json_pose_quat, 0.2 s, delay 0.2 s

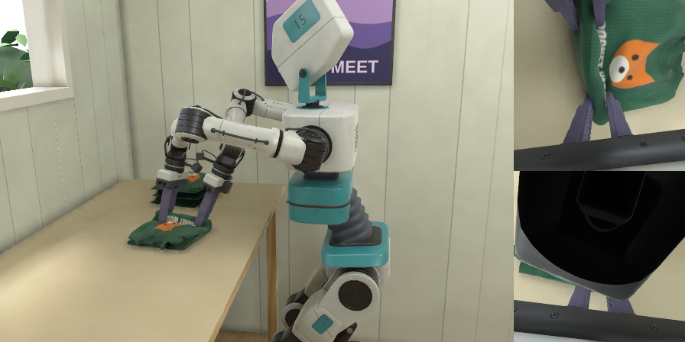R 408 127 828, 39 15 -91, -7 -98 -19, 21. L 536 117 825, 19 17 -97, 8 98 19, 23. Base. Camera -138 1539 1379, 24 -94 -25, -97 -24 -2
{"right": {"position": [0.408, 0.127, 0.828], "rotation": [0.088, -0.975, 0.055, -0.195], "gripper": 0.021}, "left": {"position": [0.536, 0.117, 0.825], "rotation": [0.092, 0.047, 0.990, 0.093], "gripper": 0.023}, "base": [0.000, 0.000, 0.000]}

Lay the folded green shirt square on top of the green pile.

{"right": {"position": [0.408, 0.134, 0.826], "rotation": [0.087, -0.976, 0.053, -0.193], "gripper": 0.011}, "left": {"position": [0.537, 0.125, 0.822], "rotation": [0.092, 0.046, 0.990, 0.094], "gripper": 0.010}}
